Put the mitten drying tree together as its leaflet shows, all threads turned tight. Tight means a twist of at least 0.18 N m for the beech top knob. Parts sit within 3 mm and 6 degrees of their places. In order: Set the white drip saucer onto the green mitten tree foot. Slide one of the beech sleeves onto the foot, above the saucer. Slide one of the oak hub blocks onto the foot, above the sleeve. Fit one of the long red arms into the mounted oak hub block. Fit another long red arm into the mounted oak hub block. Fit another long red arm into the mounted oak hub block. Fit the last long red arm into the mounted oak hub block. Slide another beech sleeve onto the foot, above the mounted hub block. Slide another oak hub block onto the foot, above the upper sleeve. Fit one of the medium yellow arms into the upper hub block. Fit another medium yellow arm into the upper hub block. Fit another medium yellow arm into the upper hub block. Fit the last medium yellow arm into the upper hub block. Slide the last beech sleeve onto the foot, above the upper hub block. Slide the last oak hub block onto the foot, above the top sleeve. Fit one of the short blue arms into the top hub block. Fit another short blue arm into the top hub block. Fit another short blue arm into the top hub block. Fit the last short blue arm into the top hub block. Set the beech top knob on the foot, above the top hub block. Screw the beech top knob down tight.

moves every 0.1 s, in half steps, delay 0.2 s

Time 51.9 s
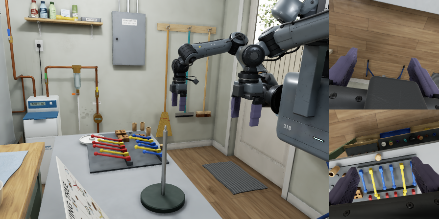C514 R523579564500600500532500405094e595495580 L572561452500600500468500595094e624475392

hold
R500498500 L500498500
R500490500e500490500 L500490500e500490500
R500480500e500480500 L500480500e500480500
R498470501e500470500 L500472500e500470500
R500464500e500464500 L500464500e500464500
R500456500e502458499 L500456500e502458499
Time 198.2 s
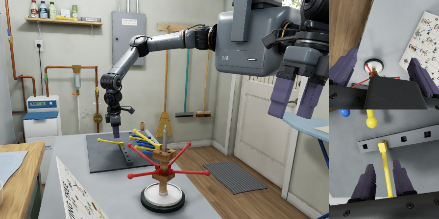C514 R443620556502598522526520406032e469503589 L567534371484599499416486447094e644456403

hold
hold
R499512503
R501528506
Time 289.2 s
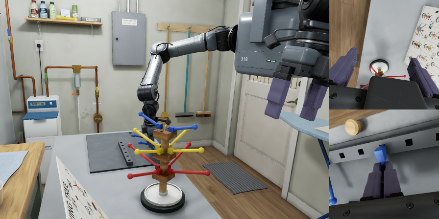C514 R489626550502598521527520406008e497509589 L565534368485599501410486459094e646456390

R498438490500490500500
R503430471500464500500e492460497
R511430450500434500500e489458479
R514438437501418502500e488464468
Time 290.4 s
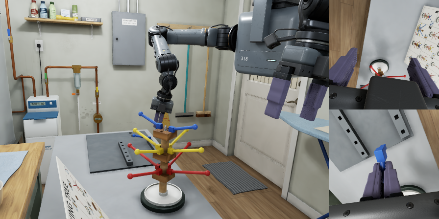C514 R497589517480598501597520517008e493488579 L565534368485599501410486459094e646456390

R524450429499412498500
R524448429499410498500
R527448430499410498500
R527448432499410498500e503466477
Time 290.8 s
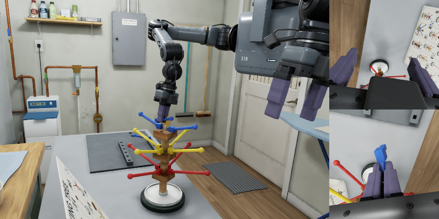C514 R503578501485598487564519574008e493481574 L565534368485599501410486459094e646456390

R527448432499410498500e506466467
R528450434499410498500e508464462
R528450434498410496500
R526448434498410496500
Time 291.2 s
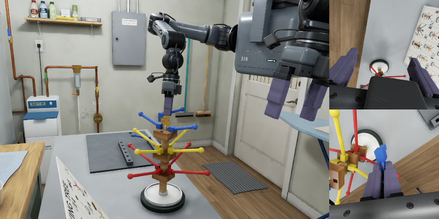C514 R510565484500598481495519598008e495474567 L565534368485599501410486459094e646456390

R526450434501412497500
R523460438502416499500
R516474441500426500500e526470428
R504500455499452498500e520486441
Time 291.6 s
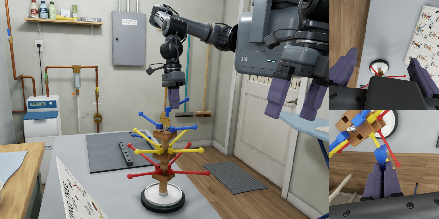C514 R515555470513598486436519575008e498467553 L565534368485599501410486459094e646456390

R493518468500478500500
R494518485
R498506494
hold
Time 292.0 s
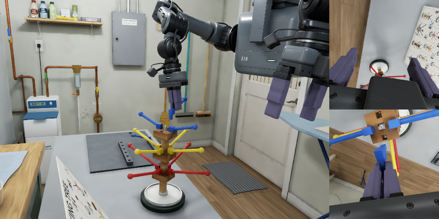C514 R515558464515598488425519563008e501465544 L565534368485599501410486459094e646456390

hold
R496516495499498498500
R494530492
R495532493
R496524495
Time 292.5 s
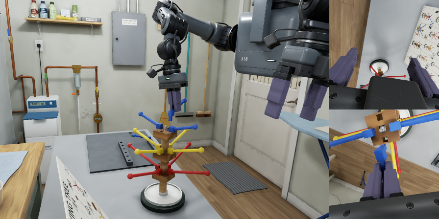C514 R514560464516598488425520563008e501468543 L565534368485599501410486459094e646456390

R498520496
R501516497
R500508500497500499500
hold
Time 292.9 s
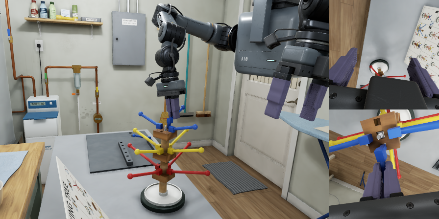C514 R513565463516598488425520563008e501471541 L565534368485599501410486459094e646456390

R498500501500500500500
hold
R500502500
R500506500
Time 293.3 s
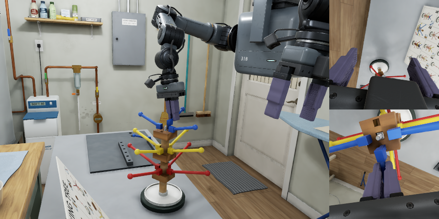C514 R513566463516598487425521563008e501471542 L565534368485599501410486459094e646456390

R500512500500498500500
R500516500
R500516500500498500518
R500510500
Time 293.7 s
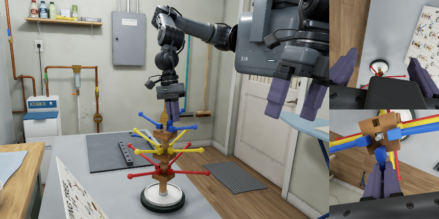C514 R513568463517598487424521562008e501472541 L565534368485599501410486459094e646456390

R500504500
hold
hold
hold
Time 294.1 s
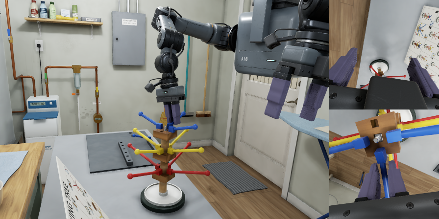C514 R513570463517598487424521562026e501473541 L565534368485599501410486459094e646456390

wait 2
R498480505
R498456512
R503440527500502500500
R508440549502502499506
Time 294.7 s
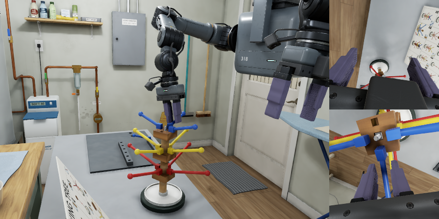C514 R513565464517598487424521562026e500470543 L565534368485599501410486459094e646456390

R499474574503506501500
R489514592503510503500e483500577
R482538599505514502500e484510579
R479544598505514502500e487516577
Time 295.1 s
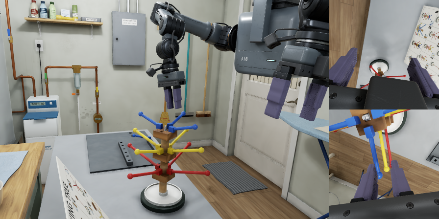C514 R513559479515598488427519565026e497466558 L565534368485599501410486459094e646456390

R479548598505512502500
R478548596505512502500
R478548596507514501500
R479548598507514501500
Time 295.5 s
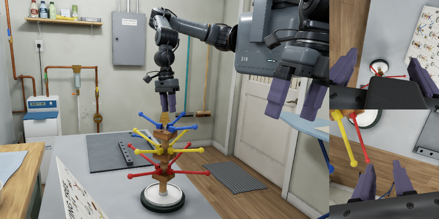C514 R507571503512599491435515574032e495471575 L565534368485599501410486459094e646456390

R479548598505512502500e507522577
R479548598505512502500
R478546596504514500500e517540584
R478546596504514500500e521546580
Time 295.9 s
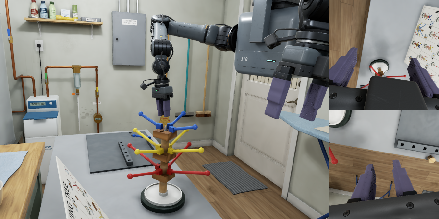C514 R503580522510599493441511580032e497476592 L565534368485599501410486459094e646456390

R479548598505512502500e528550580
R478548596505512502500e531540578
R479548598507514501500e535540572 Le500500500
R476546597507514501500
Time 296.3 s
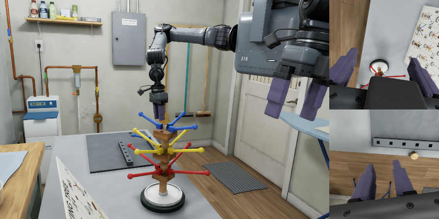C514 R498592546509600496451508587032e502487611 L565534368485599501410486459094e646456390

R479548598504512500500
R478546596504512500500
R480546596507514501500
R479548594505512502500
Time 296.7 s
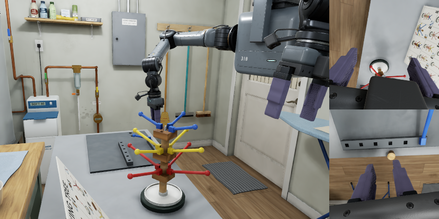C514 R494601565509600499458504591032e511492623 L565534368485599501410486459094e646456390

R482554584504510500500
R485556567504510500500
R491552541
R495542519501502502500
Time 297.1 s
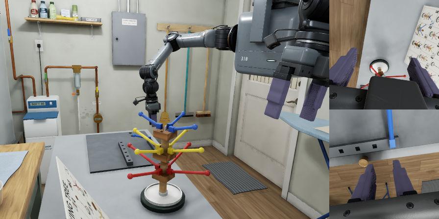C514 R490613584509600502466501594032e515495628 L565534368485599501410486459094e646456390

R498522505e498514496
hold
R500500500
hold
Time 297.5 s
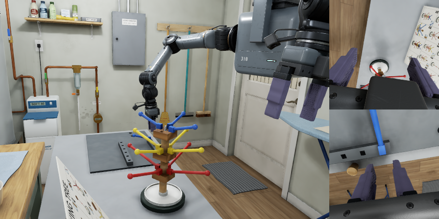C514 R489618586508600503467500594032e514497628 L565534368485599501410486459094e646456390

R497502499
R487506495
R471512488
R456518484
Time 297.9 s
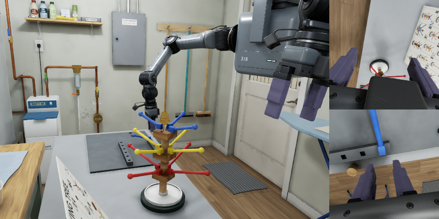C514 R488619586508600503467500595032e514498627 L565534368485599501410486459094e646456390

R449524483
R456530484
R472534490
R487532495
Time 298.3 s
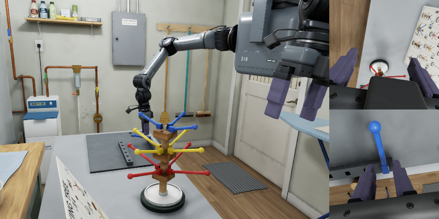C514 R478624582508600503467500595032e507501618 L565534368485599501410486459094e646456390

R497526499
R500516500
hold
hold
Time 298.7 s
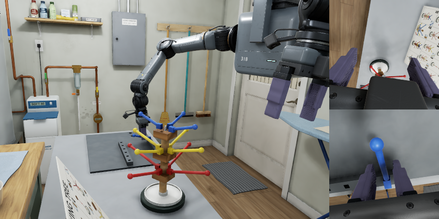C514 R477630582508600503467500594032e506504614 L565534368485599501410486459094e646456390

R501498502500502500468
hold
R500500500
hold
hold
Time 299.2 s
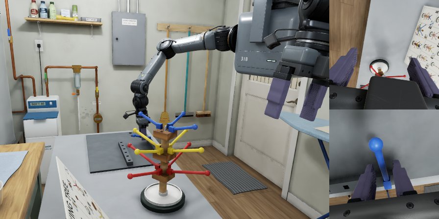C514 R477630582508600502468500595031e506504614 L565534368485599501410486459094e646456390

hold
hold
hold
hold
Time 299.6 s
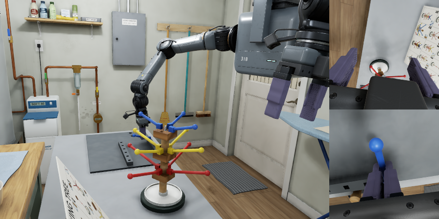C514 R477630582508600502468500595008e506504614 L565534368485599501410486459094e646456390

hold
R500488500
R497476499
R497470499
R497468499
R495456498
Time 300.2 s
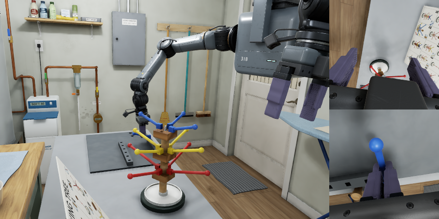C514 R476626581508600502468500595008e507502616 L565534368485599501410486459094e646456390

R494444492500498500500
R493438468500494500500
R488438442500492500500e486476482
R486444421500490500500
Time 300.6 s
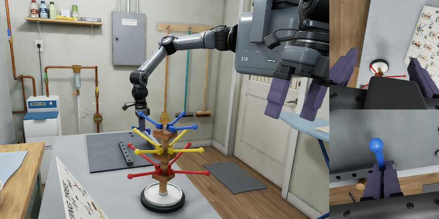C514 R475614578507600502466500594008e508498619 L565535368485599501410486459094e646456390

R486450410500488500500
R488454405500488500500
R485456404501486502500
R486456406501486502500
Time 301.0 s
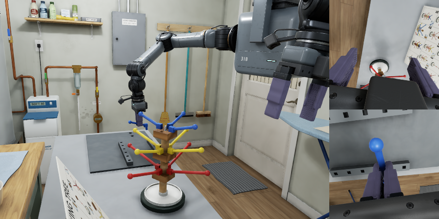C514 R472603560507600503458500591008e502494609 L565534368485599501410486459094e646456390

R486456406498488501500
R486456406498488501500
R486456406499486503500e479478426
R486454406499486503500e481474425
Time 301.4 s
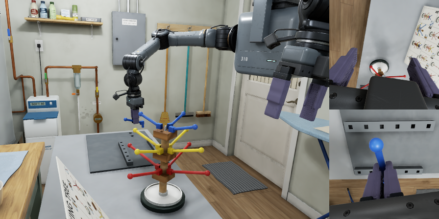C514 R469593539505600503449500586008e496491595 L565534368485599501410487459094e646456390

R486456406498488501500
R487456408500488500500e491472417
R486456406499488503500e497462408
R488454405499486503500
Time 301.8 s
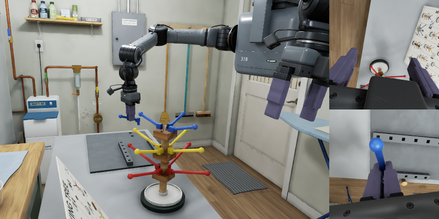C514 R466583518504600503441500581008e493486577 L565534368485599501410487459094e646456390

R490456406499486503500
R492456405498488501500
R497454406498488501500e522468404
R501456406499486503500e529466405
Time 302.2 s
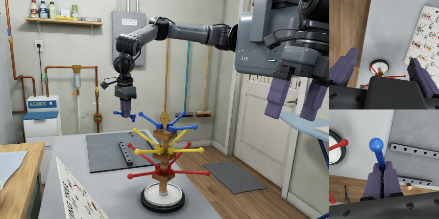C514 R464573497502600502433500575008e495480557 L565534368485599501410487459094e646456390

R503454405499486503500
R510456407498488501500
R516456406499488503500
R523458407499488503500
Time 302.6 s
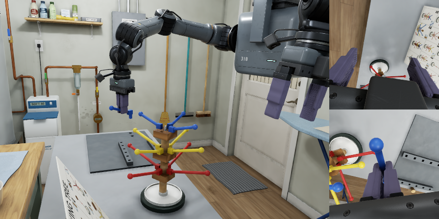C514 R465563476501600501426500567008e502475536 L565534368485599501410486459094e646456390

R531460410498488501500e562494410
R538472421498488501500e559496425
R540486435499490503500e548500445
R537506465e519500479
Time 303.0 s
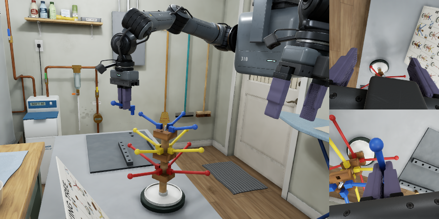C514 R472554455500600500420500559008e515474517 L565534368485599501410487459094e646456390

R530520489500498500500e492502508
R515516500e489502511
Re496496506
R500500500
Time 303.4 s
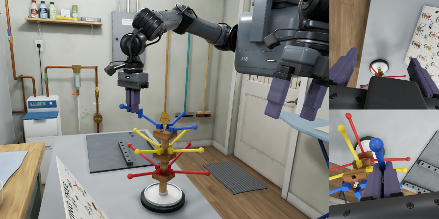C514 R478557452500600500419500558008e517474515 L565535368485599501410487459094e646456390

hold
hold
hold
R514502492
R531502480
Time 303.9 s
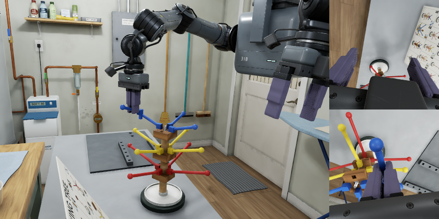C514 R478557452500600500419500558008e517474515 L565534368485599501410486459094e646456390

R546504470
R553506466499502498500
R560508463
R557508465
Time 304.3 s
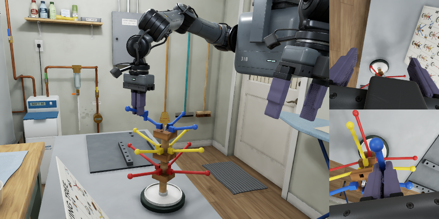C514 R487558446500600500419500559008e519474512 L565534368485599501410486459094e646456390

R543516473
R525522483
R512522493
R502518499
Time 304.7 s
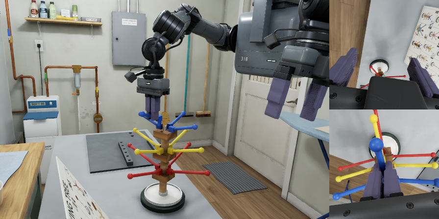C514 R496561441501600500419501559008e523476508 L565534368485599501410486459094e646456390

R498516501
R499514498
R500508500
hold
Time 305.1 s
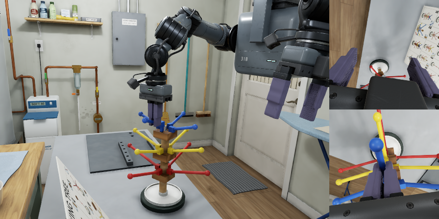C514 R496565440501600500419501559008e523479508 L565534368485599501410486459094e646456390

hold
hold
R500506500
R500514500
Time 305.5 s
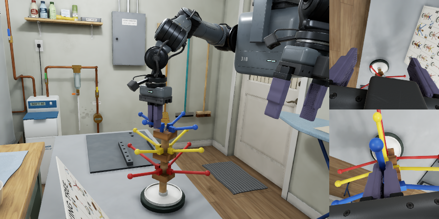C514 R496565440501600500419501559008e523479508 L565534368485599501410486459094e646456390

R500518500
R500514500500500500518
R500508500
hold
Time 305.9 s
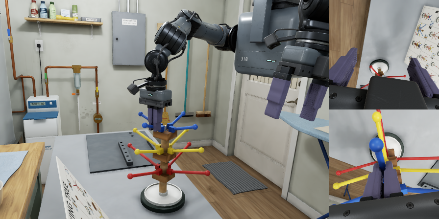C514 R496569440501600500419501559008e523481508 L565534368485599501410486459094e646456390

hold
hold
hold
hold
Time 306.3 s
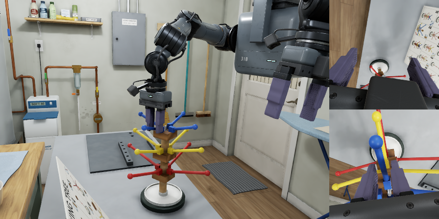C514 R497569440501600500419501559026e523481508 L565534368485599501410486459094e646456390

hold
R499482498
R496460495
R490438491
R487434495500502500518
R498466525502504499500
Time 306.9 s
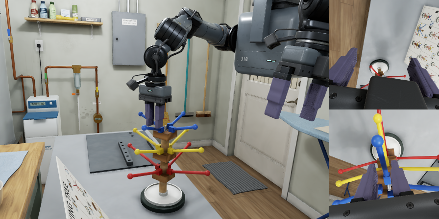C514 R495559439501600500419501559026e525477507 L565534368485599501410486459094e646456390

R512502563502506499500
R519520581500506500500e417470596
R524526587498506501500
R529532594500508500500
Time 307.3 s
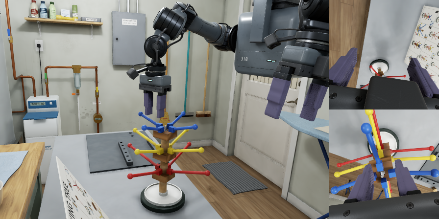C514 R497559452500600500422500562044e514471520 L565534368485599501410486459094e646456390

R528534597500508500500
R526536596500506500500
R524536596501506497500
R523538595501508497500
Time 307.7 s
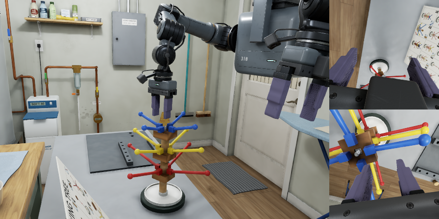C514 R503567474500600500425500567044e501471540 L565534368485599501410486459094e646456390

R519538594502508499500
R516540593502506499500
R512544595500506500500e486516578
R511546596500508500500
